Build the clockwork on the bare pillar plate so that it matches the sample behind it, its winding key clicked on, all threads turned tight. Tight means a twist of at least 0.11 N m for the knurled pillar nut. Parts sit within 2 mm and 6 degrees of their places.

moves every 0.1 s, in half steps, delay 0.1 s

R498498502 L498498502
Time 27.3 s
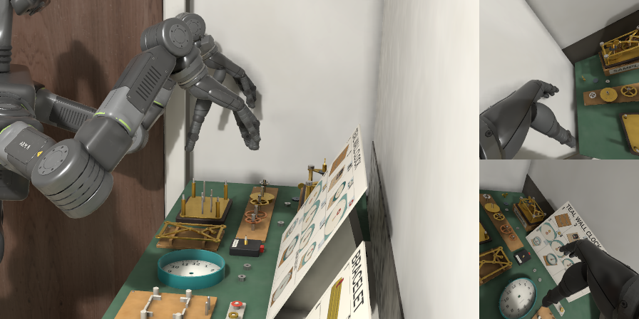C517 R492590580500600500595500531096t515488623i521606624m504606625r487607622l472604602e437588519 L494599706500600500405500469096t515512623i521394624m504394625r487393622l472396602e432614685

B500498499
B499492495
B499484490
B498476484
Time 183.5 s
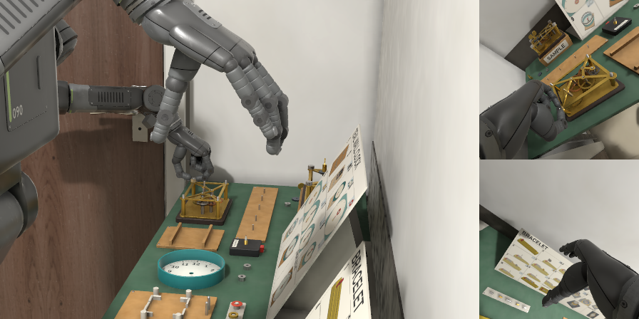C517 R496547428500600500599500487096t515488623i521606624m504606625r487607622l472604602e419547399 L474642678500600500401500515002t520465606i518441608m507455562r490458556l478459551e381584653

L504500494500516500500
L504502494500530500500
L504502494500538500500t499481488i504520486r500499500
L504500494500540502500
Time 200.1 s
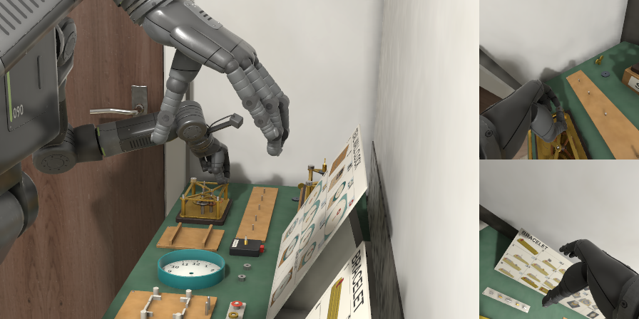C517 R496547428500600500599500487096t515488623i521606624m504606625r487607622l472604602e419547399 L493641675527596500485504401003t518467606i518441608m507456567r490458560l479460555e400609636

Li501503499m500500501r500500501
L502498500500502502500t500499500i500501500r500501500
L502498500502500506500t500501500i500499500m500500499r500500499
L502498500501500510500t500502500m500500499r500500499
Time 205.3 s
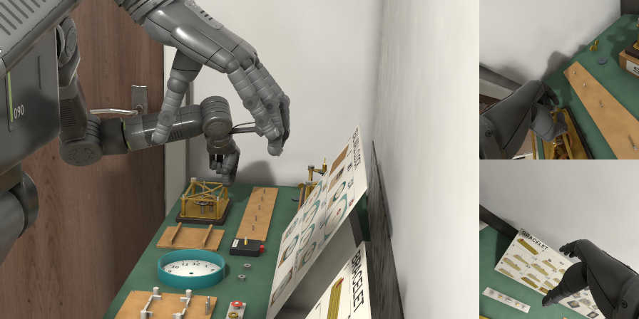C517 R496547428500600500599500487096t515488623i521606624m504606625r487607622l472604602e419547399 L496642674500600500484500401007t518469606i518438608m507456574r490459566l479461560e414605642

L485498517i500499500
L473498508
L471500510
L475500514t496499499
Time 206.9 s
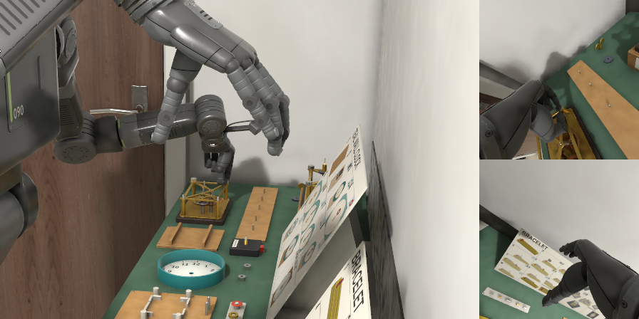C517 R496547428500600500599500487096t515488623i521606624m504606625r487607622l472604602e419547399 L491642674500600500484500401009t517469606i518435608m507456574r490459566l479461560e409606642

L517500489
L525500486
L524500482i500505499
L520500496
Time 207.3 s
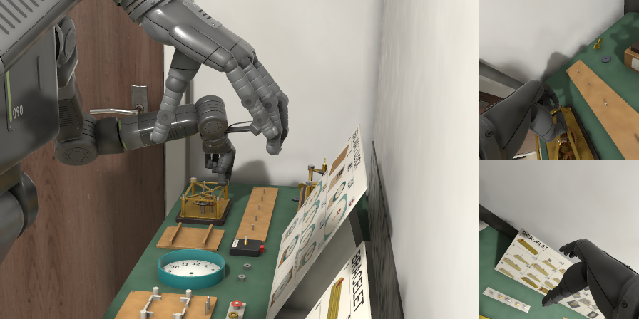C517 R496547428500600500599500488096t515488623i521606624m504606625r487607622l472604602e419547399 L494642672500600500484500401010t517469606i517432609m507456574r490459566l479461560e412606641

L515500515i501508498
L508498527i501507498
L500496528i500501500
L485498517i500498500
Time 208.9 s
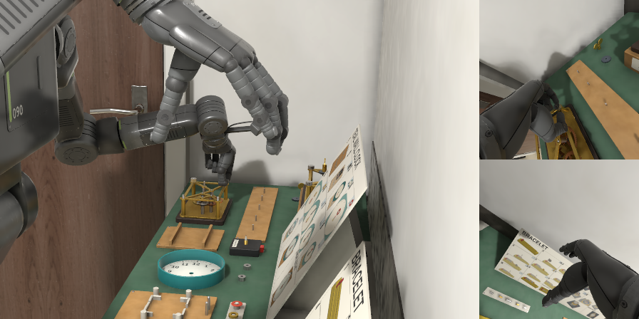C517 R496547428500600500599500488096t515488623i521606624m504606625r487607622l472604602e419547399 L494642672500600500484500401010t518469606i517431609m507456574r490459566l479461560e412606641

L515500515i501508498
L508498529i501506498
L500496528i500501500
L483500517i500498501
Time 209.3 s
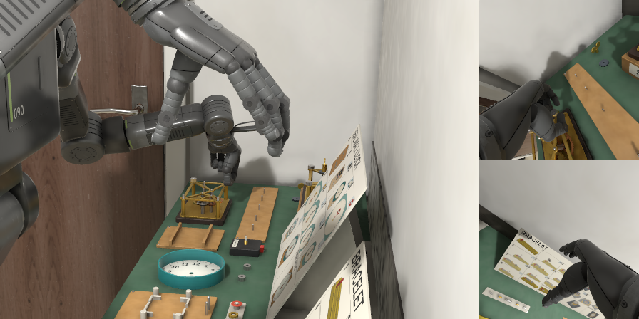C517 R496547428500600500599500487096t515488623i521606624m504606625r487607622l472604602e419547399 L496642676500600500484500401007t518469607i518439607m507456574r490459566l479461560e414605642

L471500510
L471500510
L475500516t497499499
L482500503t496498499
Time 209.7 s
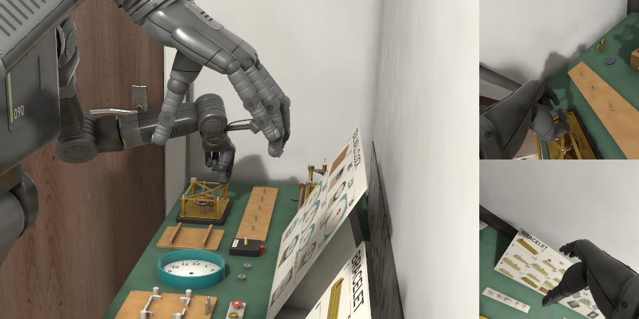C517 R496547427500600500599500487096t515488623i521606624m504606625r487607622l472604602e419547399 L492641677500600500483500401010t520472608i518437608m507456574r490459566l479461560e409605643

L485502485t496497498
L492502475t497497498e490504495
L502502474t500499500e498502498
L517498483t501500500
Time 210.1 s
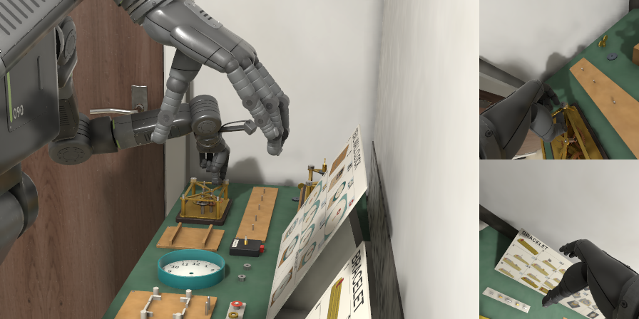C517 R496547428500600500599500488096t515488623i521606624m504606625r487607622l472604602e419547399 L490642674500600500484500401007t516469606i518437608m507456574r490459566l479461560e407606642

L529498490
L531498486
L525498482i500504498
L518500495i500506497
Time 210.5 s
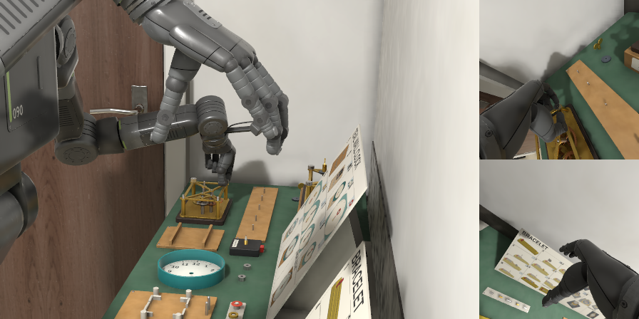C517 R496547428500600500599500488096t515488623i521606624m504606625r487607622l472604602e419547399 L494642672500600500484500401010t517469606i517431610m507456574r490459566l479461560e412606641

L513500517i501508496
L506498529i501506497
L500496528i500501500
L485498517i499498501
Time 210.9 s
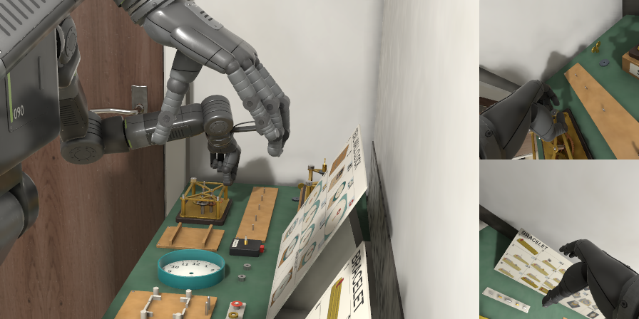C517 R496547428500600500599500487096t515488623i521606624m504606625r487607622l472604602e419547399 L496642676500600500484500401006t517469606i518439606m507456574r490459566l479461560e414605642

L473500510
L471500510
L475500516
L482502503t495498499
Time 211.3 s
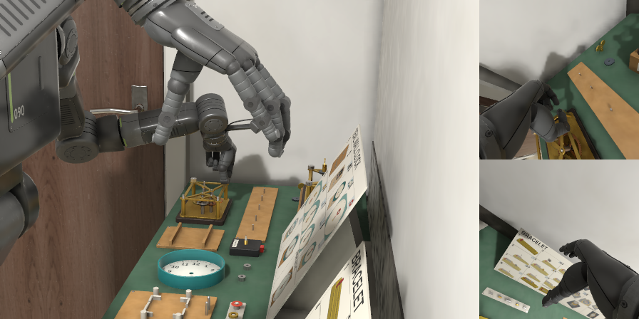C517 R496547427500600500599500487096t515488623i521606624m504606625r487607622l472604602e419547399 L492641677500600500483500401010t521471608i518437607m507456574r490459566l479461560e410605643

L491504487t495497498
L503506484t496497498
L515500489t500499500
L514498495t501500500
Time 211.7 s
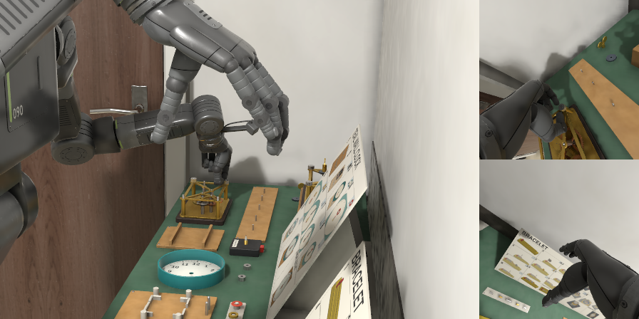C517 R496547428500600500599500488096t515488623i521606624m504606625r487607622l472604602e419547399 L492642675500600500484500401007t516468606i518437607m507456574r490459566l479461560e410606642

L508498497
Lt501501500
L500498500
hold
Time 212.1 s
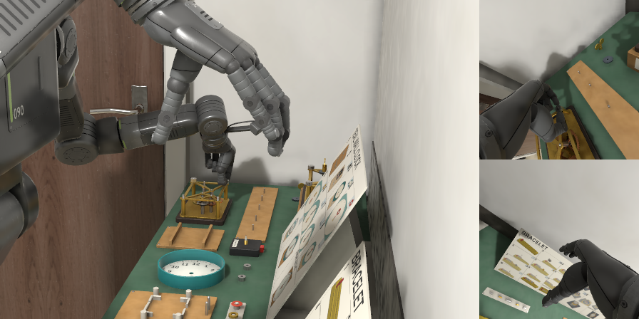C517 R496547428500600500599500487096t515488623i521606624m504606625r487607622l472604602e419547399 L493642674500600500484500401007t517469606i518437607m507456574r490459566l479461560e411606642

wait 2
L489498493e488496503
L481498486
L495500488
L517500489
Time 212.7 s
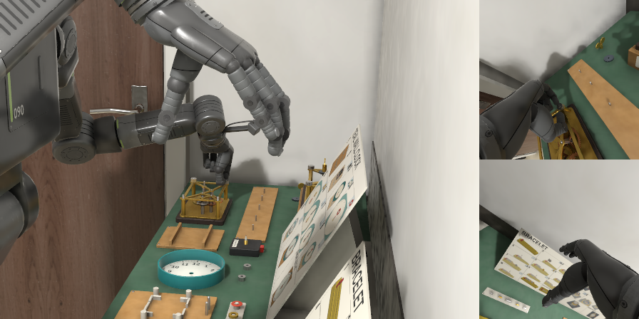C517 R496547428500600500599500488096t515488623i521606624m504606625r487607622l472604602e419547399 L491642674500600500484500401008t517469606i518436608m507456574r490459566l479461560e409605642

L527500486
L525500482i501504499
L520502496i501506499
L515502515i501508498
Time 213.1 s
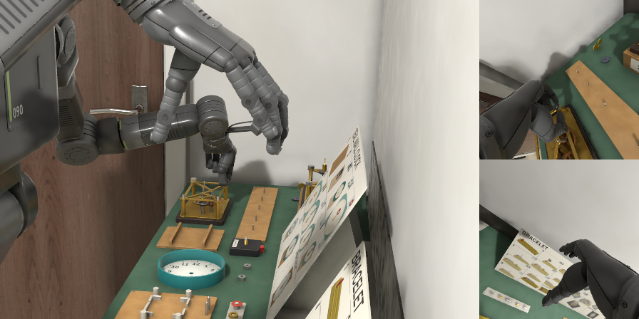C517 R496547428500600500599500488096t515488623i521606624m504606625r487607622l472604602e419547399 L495641672500600500484500401010t517470606i517432609m507456574r490459566l479461560e413606641

L508500529i501507498
L500496528i500501499
L485498517i500498500
L473498506
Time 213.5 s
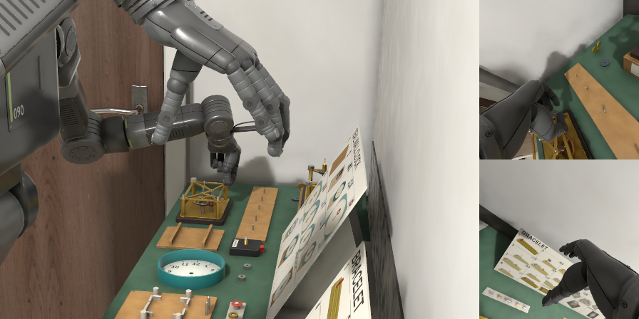C517 R496547428500600500599500487096t515488623i521606624m504606625r487607622l472604602e419547399 L496642676500600500484500401006t517469606i518439607m507456574r490459566l479461560e413605642

L472500498
L476500494t497499500
L491500493
L503500492
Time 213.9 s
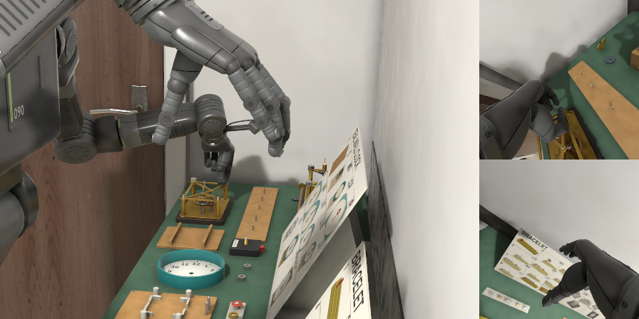C517 R496547428500600500599500487096t515488623i521606624m504606625r487607622l472604602e419547399 L491642676500600500484500401008t518470606i518437607m507456574r490459566l479461560e409605642

L511500493
L510500495
hold
L502498500
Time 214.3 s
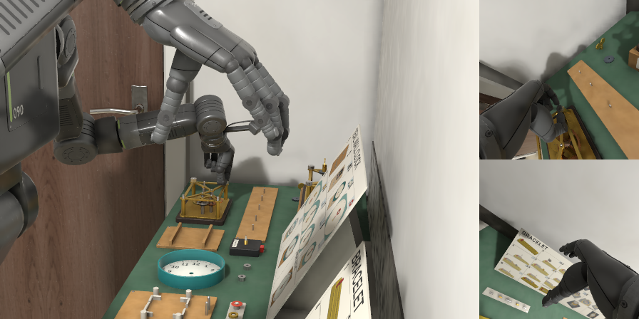C517 R496547428500600500599500488096t515488623i521606624m504606625r487607622l472604602e419547399 L493642675500600500484500401008t517469607i518437607m507456574r490459566l479461560e410606642

hold
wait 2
L500500500t500497500i500502501
L500502500500502500500t500495500i500504501
L500502500500518500500i500505500e483490513
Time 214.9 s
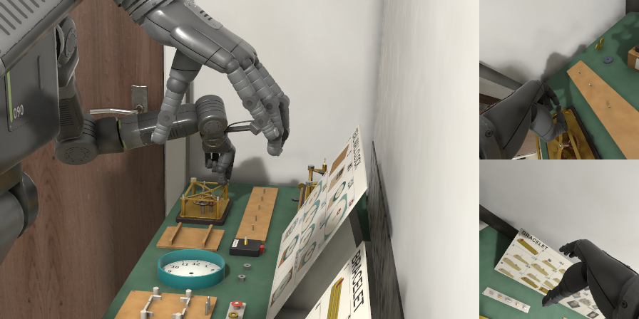C517 R496547428500600500599500487096t515488623i521606624m504606625r487607622l472604602e419547399 L493642675500600500483500401005t517467607i518438608m507456574r490459566l479461560e410606642

L502500500500536500500i500503500
L500500500500552500500t501499498i501504498
L500500502500562500500t501491494i502511493m500500497r500500498l500500498
L500500502500572500500t502485490i504517489r500500497
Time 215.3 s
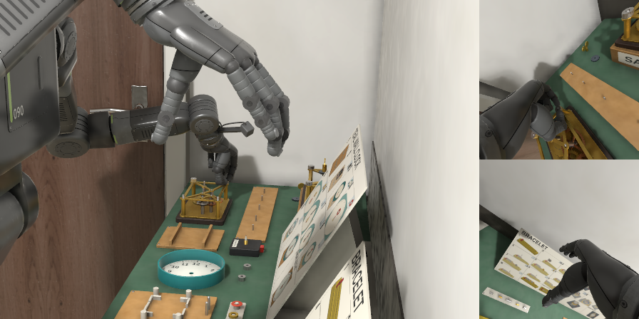C517 R496547428500600500599500487096t515488623i521606624m504606625r487607622l472604602e419547399 L493642675500600500454500411002t518466606i518440608m507456573r490459566l479461559e403601646

L502498500500580500500t502482489i504519487m500500497l501500497
L502498500500586500500i504518488m500500497r500500497l501499497e454434545
L502498500500588500500t501481489i504520487m500500497r500500497
L502498500500590500500m500500497l500500498
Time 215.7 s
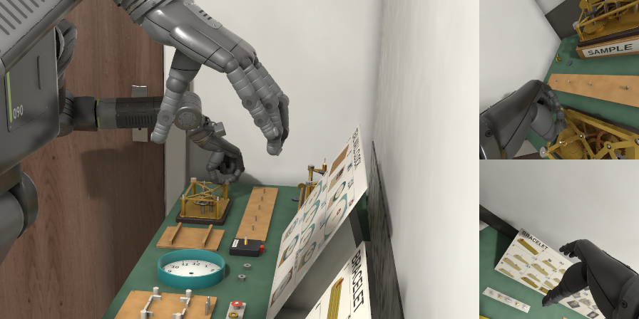C517 R496547428500600500599500488096t515488623i521606624m504606625r487607622l472604602e419547399 L493642675499600500413499450002t519465606i518440608m507456569r490459562l479460556e394589654

L504498498498590500500m500500497r500500497l500500498
L504498498498588498500e515440535
L504498498500584498500m500500497r500499497l500499498
L504498498500578498500
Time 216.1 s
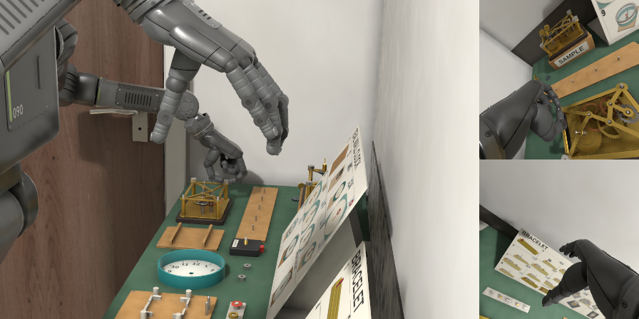C517 R496547428500600500599500488096t515488623i521606624m504606625r487607622l472604602e419547399 L493642675500600500400500506002t518465606i519440608m507456566r490459559l479460553e396577661

L504498498500572500500m500500497r500499498l500499498
L504498498500562500500
L504498498500550500500
L504498498500532500500t502481488m500499499r499499499l500499499
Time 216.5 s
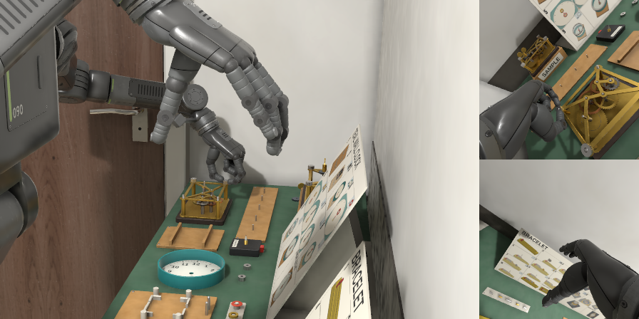C517 R496547428500600500599500487096t515488623i521606624m504606625r487607622l472604602e419547399 L494642675500600500412500547002t518465606i519441609m507456563r490459557l478459552e404578662

hold
hold
hold
Lt500490495i501511494
Lt500500499i500501500
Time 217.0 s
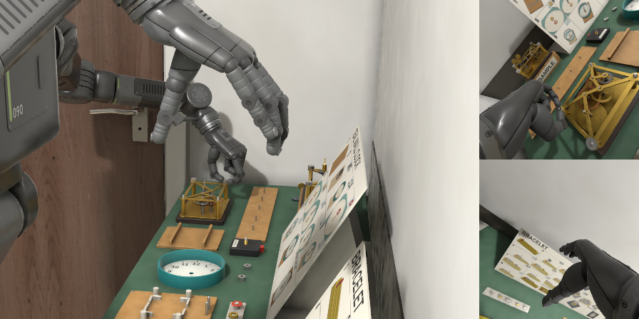C517 R496547428500600500599500487096t515488623i521606624m504606625r487607622l472604602e419547399 L494642675500600500415500552003t519466606i519441609m507455563r490458556l478458551e405578663

Lt500501500i500499500
L502498498t500502500i500498500
Lt499503501i500497500
Li500497500
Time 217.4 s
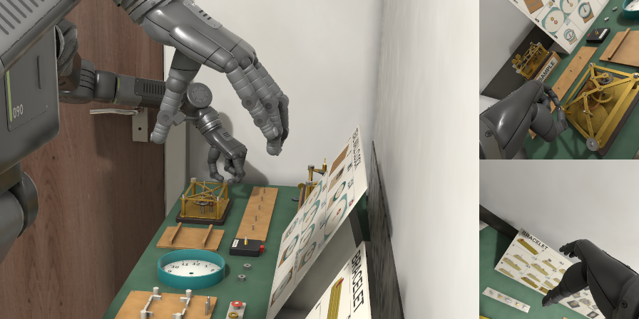C517 R496547428500600500599500487096t515488623i521606624m504606625r487607622l472604602e419547399 L494642675500600500415500552005t519467606i519440609m507455563r490458556l478458551e405578663

Lt500502500
L500498498
L500498498500488500500
L500498500500468500500t500499500m500501505r500501504l500500502
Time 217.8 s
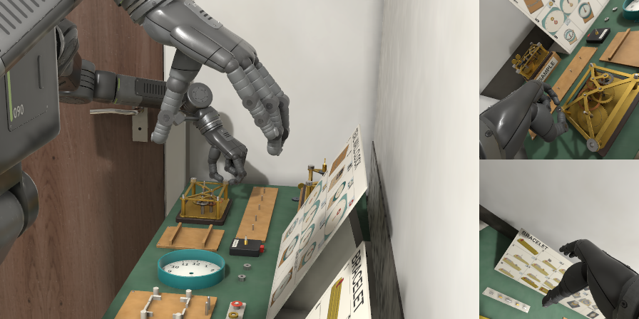C517 R496547428500600500599500487096t515488623i521606624m504606625r487607622l472604602e419547399 L494642675500600500415500552009t519470607i518437609m507455563r490458556l478458551e405578663

L498500500500448502500t499499500i500500499m500501506l500501504
L498500500500432502500m500500506r501503505l501503504
L498498498500422500500i499500499m499500506r500501505l501502505e454504492
L498498496500416498500m499500505r500500505l500500503e460546471
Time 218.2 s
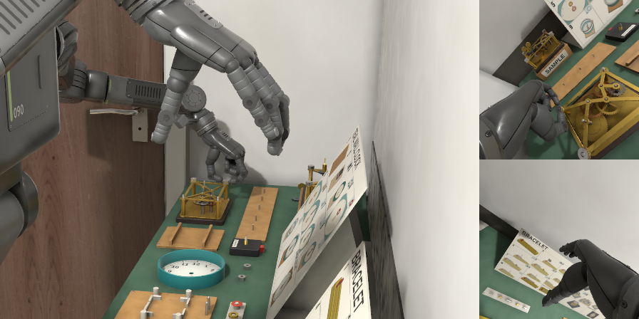C517 R496547428500600500599500487096t515488623i521606624m504606625r487607622l472604602e419547399 L494642675499600500403499524008t518469607i519437608m507456568r490459560l478460554e399577662

L500498498500412498500m500501504l500500503e472576454
L500496500500404500500m500500502r500500502
L500498502502398500500m500500502r500500501
L500498500502396500500m500500501l501500501
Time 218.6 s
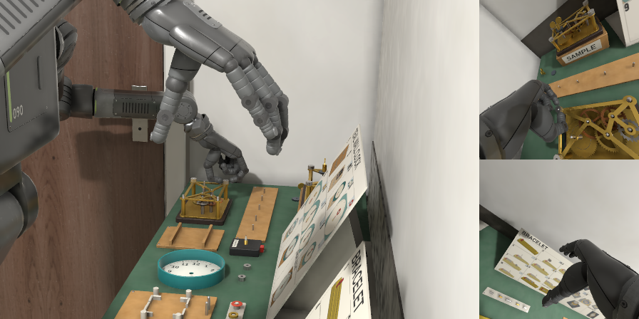C517 R496547428500600500599500487096t515488623i521606624m504606625r487607622l472604602e419547399 L493642675500600499409500458007t518469607i518437608m506456573r490460565l478461558e394592653

L500498498502400500500
L500498498500406502500
L500500498500416502500
L500500500500428502500
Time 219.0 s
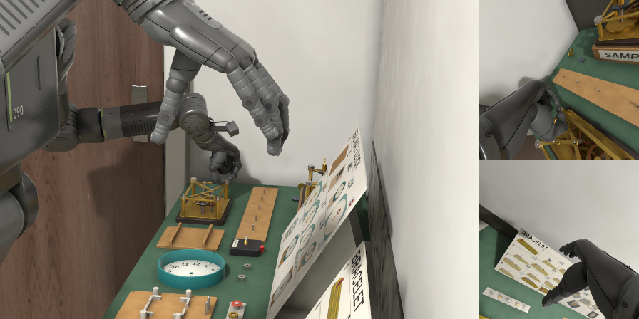C517 R496547428500600500599500487096t515488623i521606624m504606625r487607622l472604602e419547399 L493642675501600500447500415007t518469607i518437608m506457574r490460566l479461559e401602645

L500500500500444502500
L500500500500470502500
hold
hold
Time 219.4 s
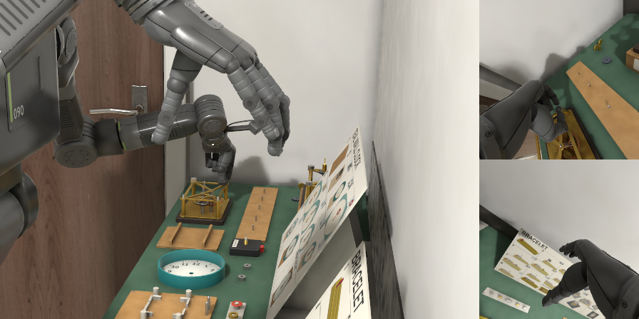C517 R496547428500600500599500487096t515488623i521606624m504606625r487607622l472604602e419547399 L493642675501600500484500401007t518469607i518437608m506457574r490460566l479461559e411607640

hold
hold
L500500500t499496500i500504500
L500502500i501505500
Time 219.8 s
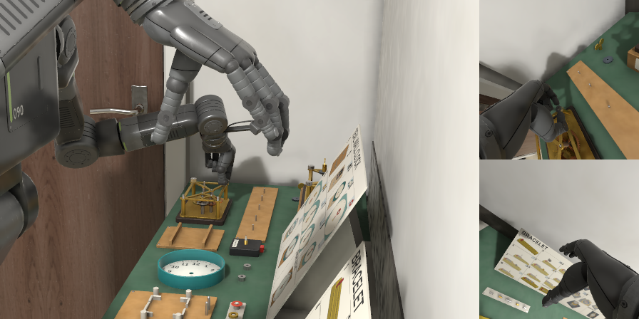C517 R496547428500600500599500487096t515488623i521606624m504606625r487607622l472604602e419547399 L493642675500600500483500401007t518469607i518437608m506457574r490460566l479461559e411607640

L500502500500508500500t500496500
L500500500500518500500t500499500i500501500
L500498500500528500500t501495496i501507496m500500499r500500499l500500499
L500500500500534500500t502488492i503514491m500500497r500500497l500500497
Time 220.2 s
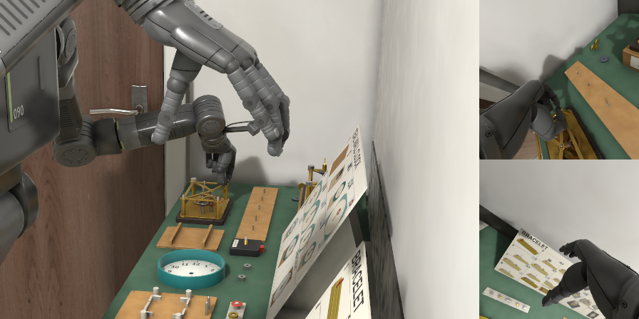C517 R496547428500600500599500487096t515488623i521606624m504606625r487607622l472604602e419547399 L493642675500600500476500403003t518466607i518440608m506457574r490460566l479461559e410607641

L500500500500540500500t501487492i503515491
L502498500500544500500t501488493i502513492m500500497r500500497
L502498498500548500500t502485492i500515491m500500497r500500497l501499498
L502498498500550500500t502484491i500516490m500500497l501499498e464468527
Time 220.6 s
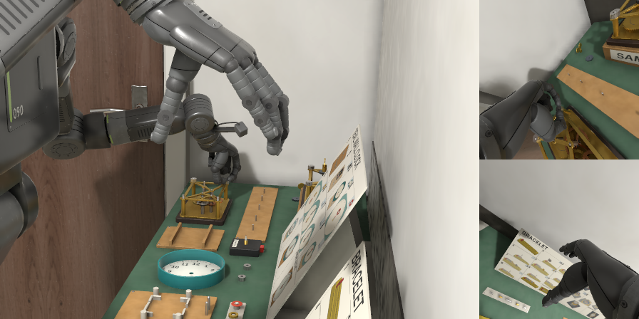C517 R496547428500600500599500488096t515488623i521606624m504606625r487607622l472604602e419547399 L493642675500600500447499415001t517465606i521441607m506457570r490460562l479460556e402602645

L502498498500552500500t503483491i501517490m500500497r500500497l501499498
L500500500500552500500t504481489i504519488m500500497r500500497l500500498
L502500500500552498500t503481488m500500497l500500498
L502500500500552498500t503480488i505520487m500500497r500499497l500500498
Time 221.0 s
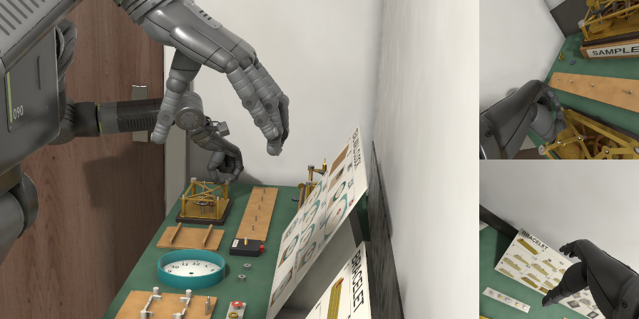C517 R496547428500600500599500487096t515488623i521606624m504606625r487607622l472604602e419547399 L493642675500600500421500439002t518465606i518440608m506456566r490460559l479460553e396595650

L502500500500552500500m500500497l500499498
L504500498500552500500
L504500498500548500500
L504500496500546500500m500498499r500499499
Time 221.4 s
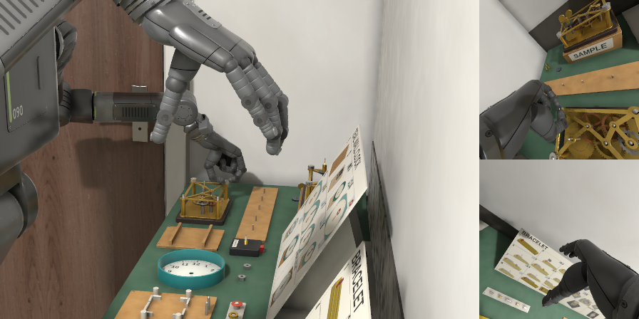C517 R496547428500600500599500488096t515488623i521606624m504606625r487607622l472604602e419547399 L493642675500600500406500465002t520465606i518441608m506456563r490459557l478459551e394589654

L502502496500542500500
L502502496500540500500
L502500496500534500500e509476515
L504500496500528500500
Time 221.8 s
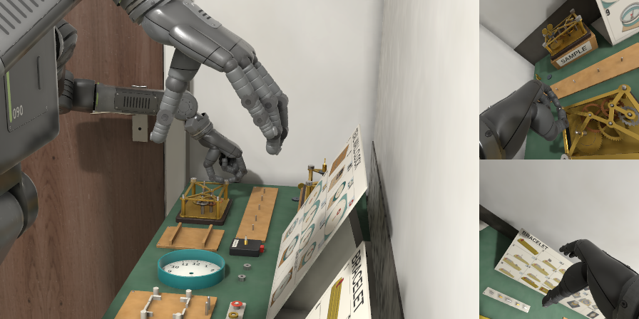C517 R496547428500600500599500488096t515488623i521606624m504606625r487607622l472604602e419547399 L493642676500600500400500495002t523465606i518441609m506455563r490458556l478459551e395582659

Lt497481488i505520486r499499499
hold
L502500494500502502500
hold
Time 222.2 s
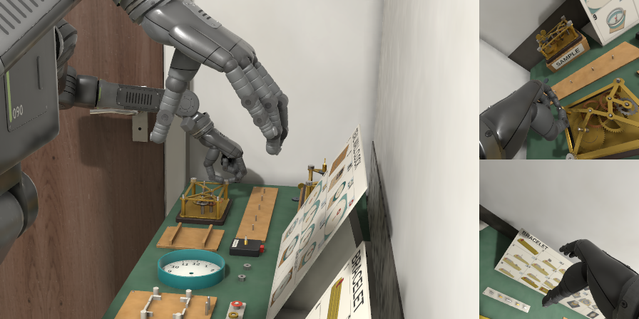C517 R496547428500600500599500487096t515488623i521606624m504606625r487607622l472604602e419547399 L493642676500600500400500502002t523465606i518441609m506455563r490457556l478459551e395580660

hold
hold
L502502496500514500500
L502502496500526500500t496481487i505520485
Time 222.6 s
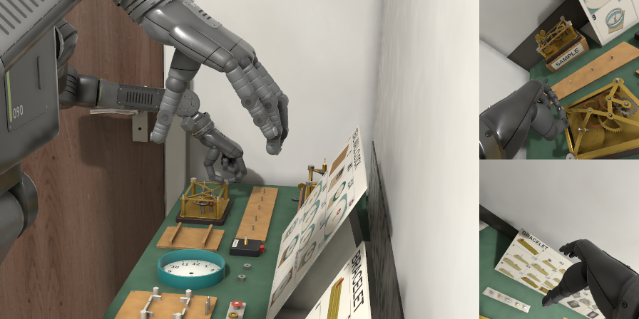C517 R496547428500600500599500487096t515488623i521606624m504606625r487607622l472604602e419547399 L493642675500600499400500505002t523465607i518441608m506455563r490457556l478459551e396580660

L502502496500524500500
hold
hold
hold
